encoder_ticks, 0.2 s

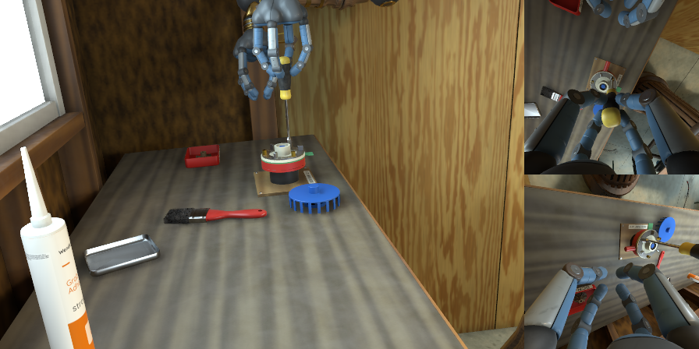R joints 79 70 -86 87 95 -87 -33, 632 -531 1145, 5 42 -90, 77 57 31, 30, tips 0 -25 179, 24 0 179, 0 25 179, -25 0 179. L joints -20 82 -80 62 77 -95 139, 600 -352 1224, 1 0 -100, -51 -86 0, 29, tips 0 23 179, 24 0 178, 0 -25 179, -25 0 178. Torso joints 567. Base. Camera 863 868 1383, -14 -94 -32, -98 18 -9
2953,2849,1074,3034,3124,1055,1667,30,0,-25,179,24,0,179,0,25,179,-25,0,179,1823,2975,1138,2752,2927,973,3634,29,0,23,179,24,0,178,0,-25,179,-25,0,178,567,0,0,2048

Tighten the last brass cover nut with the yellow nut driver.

2953,2850,1075,3034,3125,1054,1668,30,0,-24,179,24,0,179,0,24,179,-24,0,179,1826,2987,1119,2750,2952,985,3364,12,0,8,170,3,1,167,0,-2,166,-4,0,167,566,0,0,2048
